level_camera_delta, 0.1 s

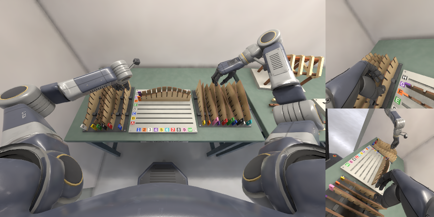R 311 428 439, 0 100 0, -100 0 0, 16, tips 15 32 124, 24 62 125, 6 63 125, -9 40 66, -22 39 59. L -226 494 468, 10 99 11, 79 -1 -62, 16, tips 15 -31 124, 21 -62 126, 4 -62 126, -12 -63 121, -28 -65 109. Base. Head 0 57. Camera 664, 0 84 54, 100 0 0

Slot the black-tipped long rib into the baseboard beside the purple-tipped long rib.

R500500500500500500501t500499499i500500500m500500500r500500501l500500501 L463501492499481501501t500500500i500500500m500501500r500500500l500500500 B500500500
